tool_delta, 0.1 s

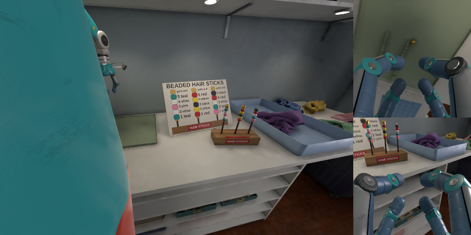R 222 263 14, 44 0 90, 64 70 -31, 30, tips 0 -22 123, 22 0 123, 0 21 123, -22 0 123. L -335 160 593, 0 100 1, 98 0 -19, 26, tips 0 20 123, 20 0 123, 0 -20 123, -20 0 123. Base. Head 58 28. Camera 404, 0 47 88, 100 0 0

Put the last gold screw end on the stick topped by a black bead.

R500500500500500500499t500500500i500500500m500500500r500500500 L494494537500500502511t500506500i506500500m500494500r494500500
